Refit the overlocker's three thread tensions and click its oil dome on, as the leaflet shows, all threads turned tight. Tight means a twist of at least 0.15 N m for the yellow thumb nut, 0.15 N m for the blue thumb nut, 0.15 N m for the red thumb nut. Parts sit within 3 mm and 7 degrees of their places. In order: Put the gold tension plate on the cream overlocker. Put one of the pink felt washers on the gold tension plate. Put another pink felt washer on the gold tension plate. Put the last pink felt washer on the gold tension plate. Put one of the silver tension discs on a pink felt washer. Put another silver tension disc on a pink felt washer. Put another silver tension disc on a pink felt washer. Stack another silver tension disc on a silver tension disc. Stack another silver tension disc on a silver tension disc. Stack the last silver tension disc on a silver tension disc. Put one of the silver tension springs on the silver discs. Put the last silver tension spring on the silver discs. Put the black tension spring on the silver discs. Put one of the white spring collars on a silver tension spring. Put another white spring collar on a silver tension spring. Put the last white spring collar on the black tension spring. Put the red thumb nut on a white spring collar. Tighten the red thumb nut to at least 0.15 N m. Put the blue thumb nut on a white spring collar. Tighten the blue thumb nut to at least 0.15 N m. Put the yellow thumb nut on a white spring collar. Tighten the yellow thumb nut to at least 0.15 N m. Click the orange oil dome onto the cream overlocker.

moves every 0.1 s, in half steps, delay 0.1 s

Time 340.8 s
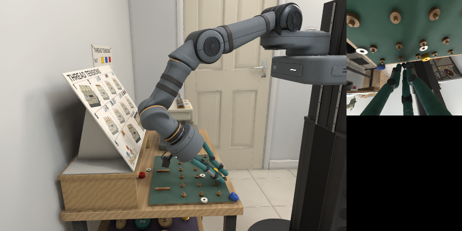C515 R536589406568572514445537575015e521489412

R488456535454422486500
R484462545455426481500
R479458563454432479500
R473450576454436476500
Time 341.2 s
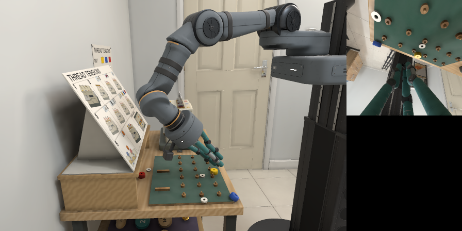C515 R533580414565572526424561521015e519480413

R470444584454438476500
R471444582455440477500
R471444582455440477500
R471444582456442475500
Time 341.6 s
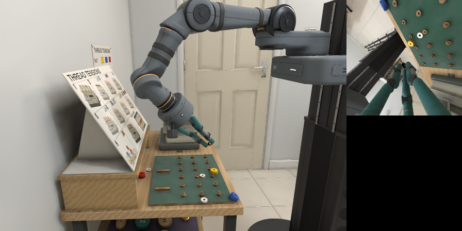C515 R527568431564571529438570464015e515469425

R468444582455442477500
R468444582457440478500
R471444582459440479500
R471444582459440479500
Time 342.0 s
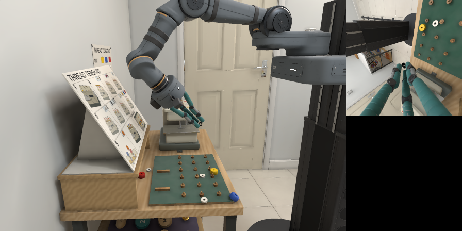C515 R520556449561572533475558422015e514458437

R470446581460442480500
R469448578461442479500
R474456567464436475500
R480464554466432472500
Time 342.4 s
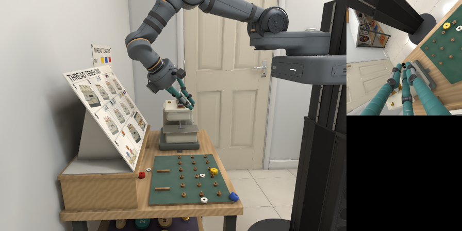C515 R513544466557574536520531407015e515449447

R481472545467430470500
R480476547466432468500
R476478564468438469500
R472480577470442470500
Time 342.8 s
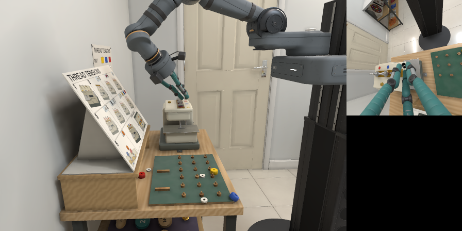C515 R509538477552572545567498426015e516447452

R476488564470440465500
R484496538473438462500
R493504514484460474500
R497510505
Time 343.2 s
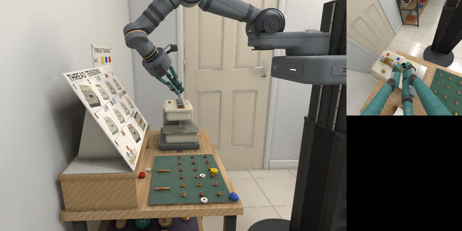C515 R505536489550570551586466463015e515449455

hold
R499504502
R500502500500498500500
R501500498500498500500
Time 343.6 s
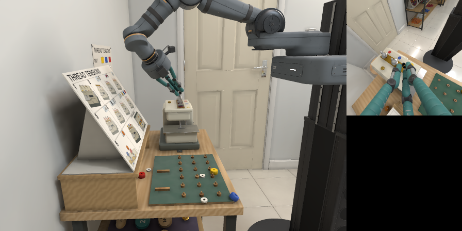C515 R504537489550570552586464465015e514450455

hold
R500500500
hold
hold
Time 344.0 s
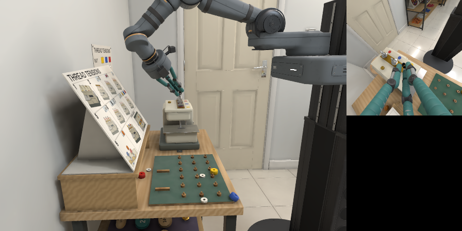C515 R504537489549570552587464466015e515449455

R501504498
R503508499
R503510499
R500510500
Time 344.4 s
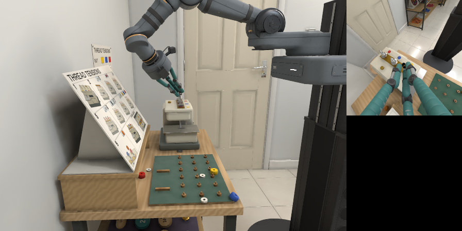C515 R505538489550570552587464465015e514450455

R500512500
R500514500
R500524500
R500534500
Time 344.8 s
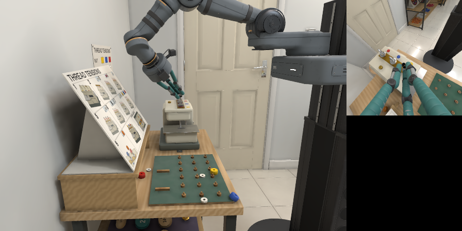C515 R505541489550569552587464465015e513453455

R500534500
R497524501
R500512500
R500504500
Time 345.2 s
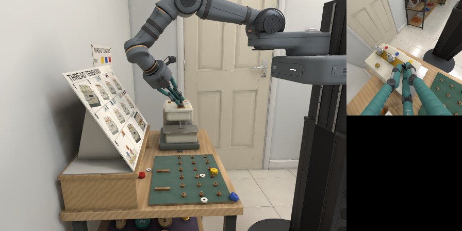C515 R505548489550569552587464465015e512457455

hold
hold
R500500500500500500510
R500500500500500500508
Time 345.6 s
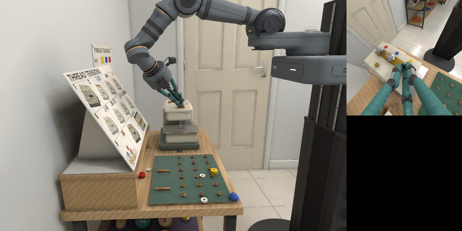C515 R505548489549570552587464465016e512456455

hold
hold
R500480500
R500444500
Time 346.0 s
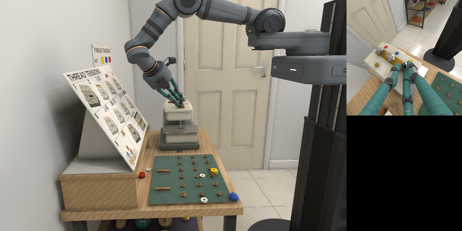C515 R505546489550570552587464465024e513455455

R503436481499504504505
R511462447499510512500
R514496422499512516500
R512520414497510515500
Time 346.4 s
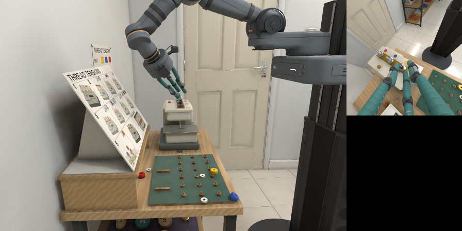C515 R506538480546574549587471461029e517445451

R511530420496512517500
R510534432495518521500
R512538429493520524500
R513542417492522526500
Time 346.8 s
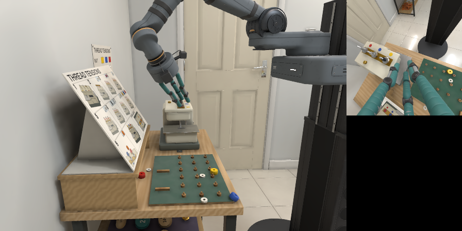C515 R509546464540582542586483452029e519442443

R513546405492522526500
R513548402492522523500
R513548402492522523500
R515548404490524522500
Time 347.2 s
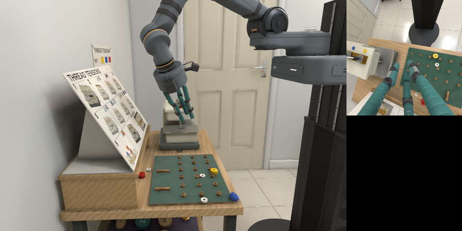C515 R512556443530590533579495439029e522442432

R515548404487524523500
R513548405487524523500
R512548404488524521500
R512548404487524520500
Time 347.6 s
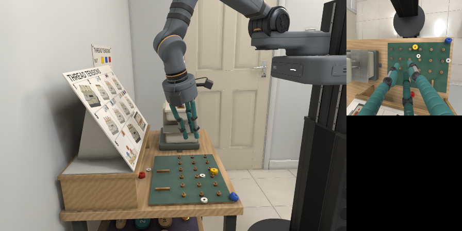C515 R515567422520596521567503426029e525444421

R512548404487524520500
R513548402485524519500
R515548404485524519500
R513548405486524517500
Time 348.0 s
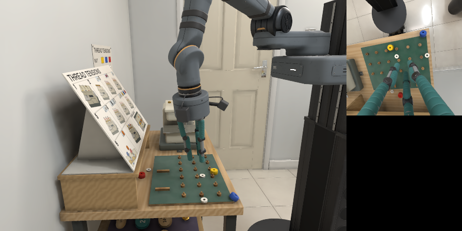C515 R518577401509599510552504415029e529449409

R510540417485522514500
R505528438487518513500
R504522462489512509500
R504522473
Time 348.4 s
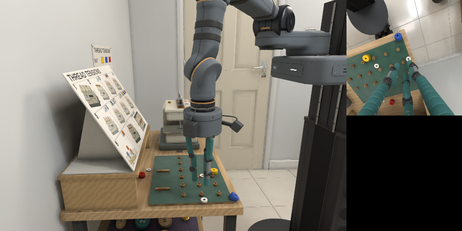C515 R520584387500600501540501408029e533454400

R502520482
R501516491
R499510497
R500506500
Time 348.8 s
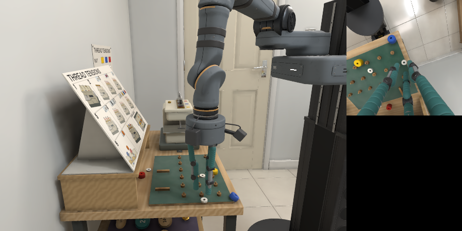C515 R520588385500600500540500408029e533457398

hold
hold
hold
hold
R500516500
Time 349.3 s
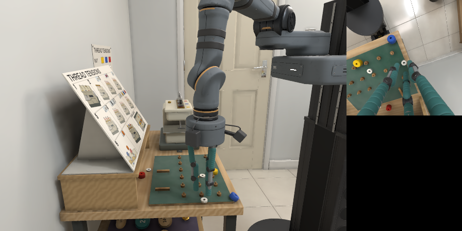C515 R520588385500600500540500408029e533458398

R500532500
R500536500
R500532500
R500524500
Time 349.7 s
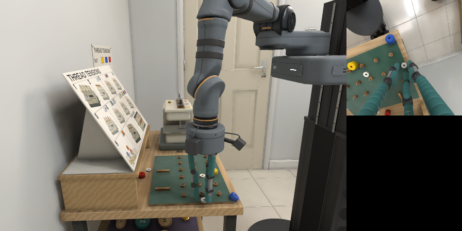C515 R520595385500600500540500408029e532464397

R500516500
R499508497500500500500
R500506500500500500481
hold
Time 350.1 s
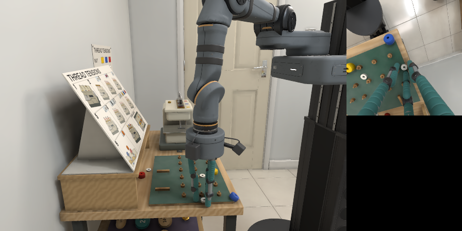C515 R520597385500600500540500408028e532466397

hold
R499504497
hold
hold
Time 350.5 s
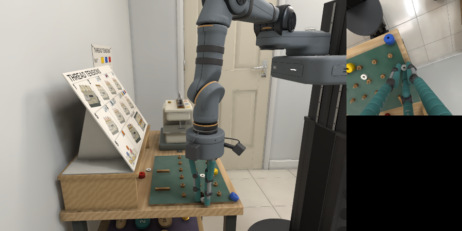C515 R520597385500600500540500408018e532466397

hold
hold
hold
hold
R498488499
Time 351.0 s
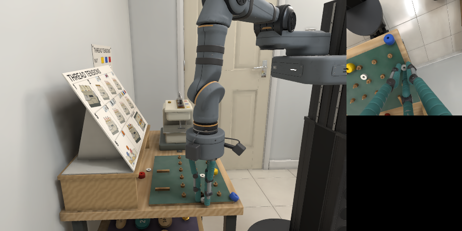C515 R520597385500600500540500408017e532466397

R499472502
R500448517
R499432538
R493432563
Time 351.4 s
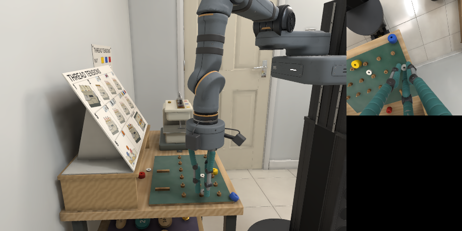C515 R520587388499600500540500408017e532456401

R492442586
R492448598
R492450598
R490450597
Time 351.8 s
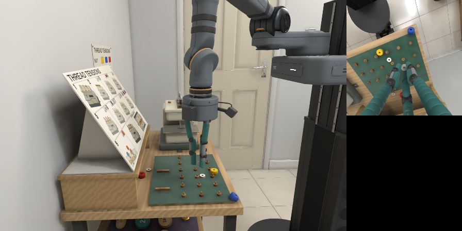C515 R518575408500600499540500408017e529443417

R491450595
R490448597
R492448598
R492450598
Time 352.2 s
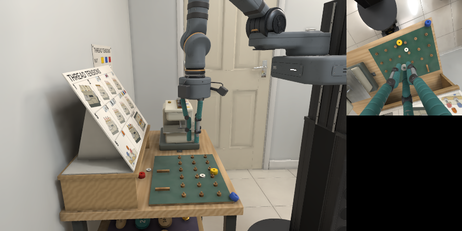C515 R516563428500600499540499408017e530432436

R491450595
R491450595
R491450595
R491450595
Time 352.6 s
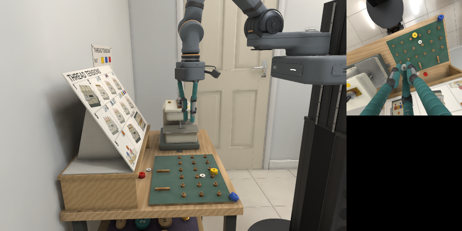C515 R514552449500600499540499408017e535423455

R491450595
R490454597
R489458599
R489466601
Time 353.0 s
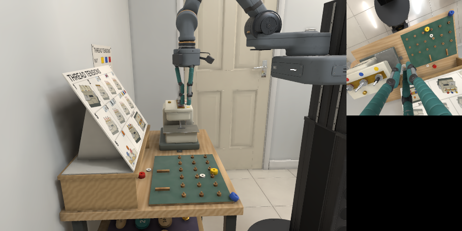C515 R512542470500600499540499408017e543417472

R488476603
R488484608
R489490609
R489494609
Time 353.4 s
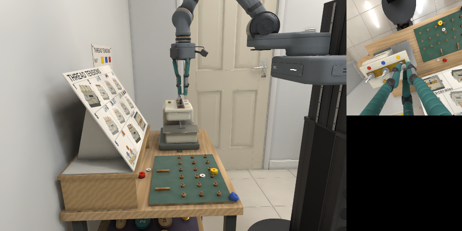C515 R509538493500600499540499408017e546417487

R488496608
R488496608
R490496604
R492498584
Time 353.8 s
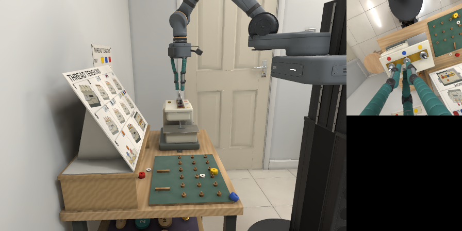C515 R507537516501600499540499408017e546421501

R494500556
R495506528
R498510511
R499508504
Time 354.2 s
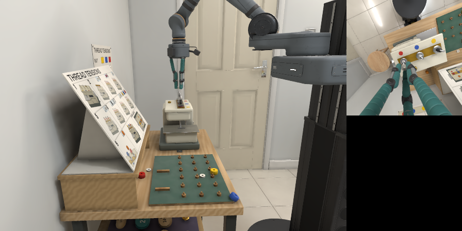C515 R506538524500600499540499408017e546424505

R501504503502500501500
hold
hold
hold
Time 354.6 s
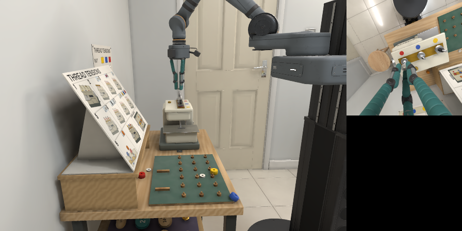C515 R506538525500600500540500408017e546424505

R498506499
R500510500500504500500
R500510500500516500500
R500508500500528500500
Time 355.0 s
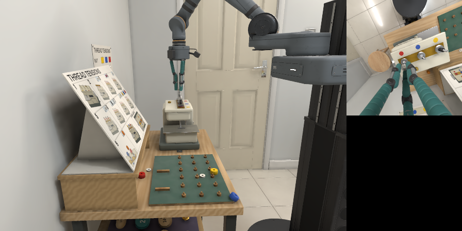C515 R506540525500600500535500406017e545425506

R500506500500532500500
R500506500500532500500
R500506500500534500500
R502508501500532500500
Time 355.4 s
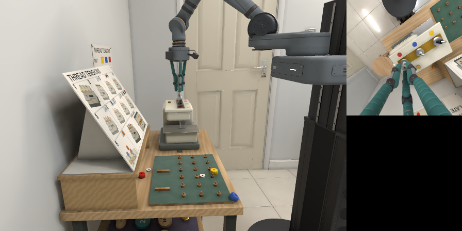C515 R506541524500600500511500401017e544425505

R502514501500518500500
R502518501500506500500
R502514501
hold
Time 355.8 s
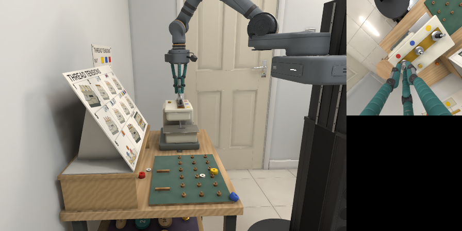C515 R506544524500600500502500400017e543427506

hold
R502500501500500500510
hold
hold
hold
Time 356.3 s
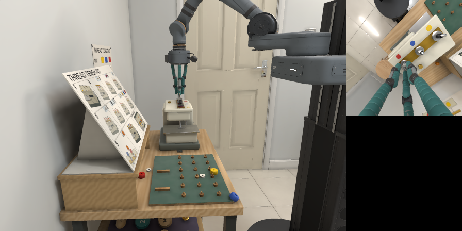C515 R507544525500600500502500400027e543427506

R499494497
R501466491
R505442479
R513456446
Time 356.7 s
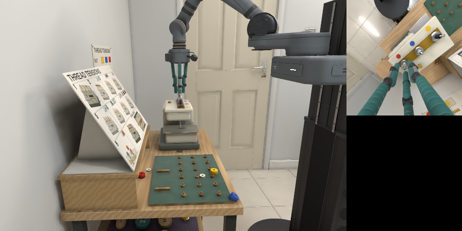C515 R507540524499600500502500400028e546422503

R521486412500502500500
R523504398
R524506393499502497500
R525504396
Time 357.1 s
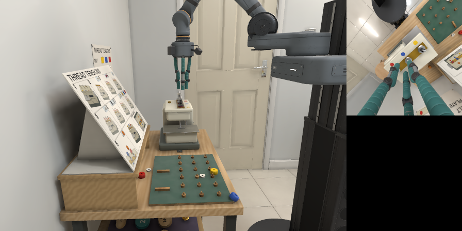C515 R511536505499600500501500400028e548416490

R525502399498502499500
R526504397500502500500
R525506396500502500500
R522512396498502499500
